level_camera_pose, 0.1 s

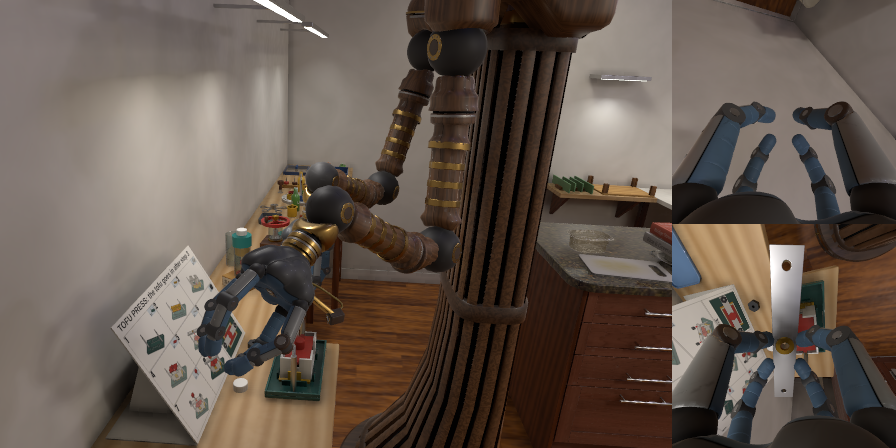R -76 555 1108, -19 97 -14, 50 -2 -86, 44, tips 0 -32 178, 33 2 178, 2 32 177, -31 -2 177. L -139 400 582, -49 56 -66, 83 7 -56, 42, tips 0 31 179, 30 0 179, 0 -31 179, -31 0 179. Base. Camera 1659, 1 33 95, 100 -4 0
R481639527481597486550498414044t500500500i500500500m500500500r500500500 L465600395451556434583507444042t500500500i500500500m500500500r500500500 B500500500

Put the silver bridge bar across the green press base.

R482640517490599493559500419029t502513494i482487491m487485493r514512493 Lt500500499
